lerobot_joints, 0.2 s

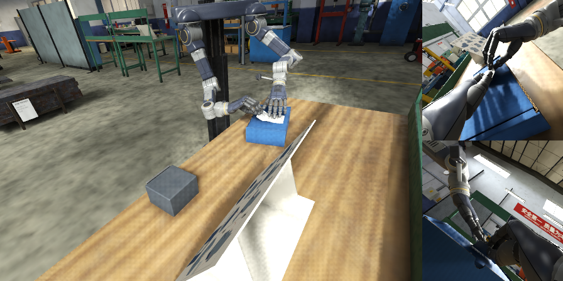R joints -22 25 51 66 -96 73 74, 604 -100 103, 64 62 -45, 26 38 89, 0, tips 15 41 124, 21 53 125, 3 52 126, -12 48 121, -28 49 109. L joints 28 53 -80 80 43 -45 11, 577 -4 52, 14 -12 -98, -75 63 -19, 29, tips 55 -104 74, 26 -143 96, 4 -153 102, -18 -145 97, -39 -120 88. Torso joints 577. Base. Camera 1350 -614 521, -80 29 -53, 39 92 -8
{"right_j1.pos": -21.6, "right_j2.pos": 24.6, "right_j3.pos": 50.9, "right_j4.pos": 66.0, "right_j5.pos": -96.2, "right_j6.pos": 73.4, "right_j7.pos": 73.8, "right_grip.pos": 0, "right_thumb_x.pos": 15.5, "right_thumb_y.pos": 41.1, "right_thumb_z.pos": 123.9, "right_index_x.pos": 21.5, "right_index_y.pos": 52.6, "right_index_z.pos": 125.3, "right_middle_x.pos": 3.4, "right_middle_y.pos": 51.8, "right_middle_z.pos": 125.7, "right_ring_x.pos": -12.2, "right_ring_y.pos": 47.7, "right_ring_z.pos": 120.7, "right_little_x.pos": -27.9, "right_little_y.pos": 49.3, "right_little_z.pos": 108.9, "left_j1.pos": 27.8, "left_j2.pos": 52.8, "left_j3.pos": -79.9, "left_j4.pos": 80.0, "left_j5.pos": 43.1, "left_j6.pos": -44.6, "left_j7.pos": 11.5, "left_grip.pos": 31, "left_thumb_x.pos": 55.5, "left_thumb_y.pos": -103.8, "left_thumb_z.pos": 73.8, "left_index_x.pos": 26.5, "left_index_y.pos": -143.5, "left_index_z.pos": 96.5, "left_middle_x.pos": 4.2, "left_middle_y.pos": -153.1, "left_middle_z.pos": 101.9, "left_ring_x.pos": -17.7, "left_ring_y.pos": -145.1, "left_ring_z.pos": 97.4, "left_little_x.pos": -39.4, "left_little_y.pos": -120.4, "left_little_z.pos": 88.5, "t1.pos": 576.8, "forward.pos": 0.0, "left.pos": 0.0, "turn_left.pos": 0.0}

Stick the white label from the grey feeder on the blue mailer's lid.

{"right_j1.pos": -21.5, "right_j2.pos": 24.7, "right_j3.pos": 50.9, "right_j4.pos": 65.9, "right_j5.pos": -96.3, "right_j6.pos": 73.5, "right_j7.pos": 73.8, "right_grip.pos": 0, "right_thumb_x.pos": 15.9, "right_thumb_y.pos": 50.2, "right_thumb_z.pos": 120.8, "right_index_x.pos": 20.7, "right_index_y.pos": 47.9, "right_index_z.pos": 123.4, "right_middle_x.pos": 4.4, "right_middle_y.pos": 48.4, "right_middle_z.pos": 123.6, "right_ring_x.pos": -12.2, "right_ring_y.pos": 47.5, "right_ring_z.pos": 120.6, "right_little_x.pos": -27.9, "right_little_y.pos": 49.2, "right_little_z.pos": 108.9, "left_j1.pos": 27.7, "left_j2.pos": 50.8, "left_j3.pos": -80.5, "left_j4.pos": 78.2, "left_j5.pos": 41.8, "left_j6.pos": -42.1, "left_j7.pos": 10.6, "left_grip.pos": 31, "left_thumb_x.pos": 56.2, "left_thumb_y.pos": -103.8, "left_thumb_z.pos": 73.7, "left_index_x.pos": 26.8, "left_index_y.pos": -143.2, "left_index_z.pos": 96.7, "left_middle_x.pos": 4.3, "left_middle_y.pos": -153.1, "left_middle_z.pos": 101.9, "left_ring_x.pos": -17.8, "left_ring_y.pos": -145.2, "left_ring_z.pos": 97.3, "left_little_x.pos": -40.4, "left_little_y.pos": -122.9, "left_little_z.pos": 84.9, "t1.pos": 576.8, "forward.pos": 0.0, "left.pos": 0.1, "turn_left.pos": 0.0}
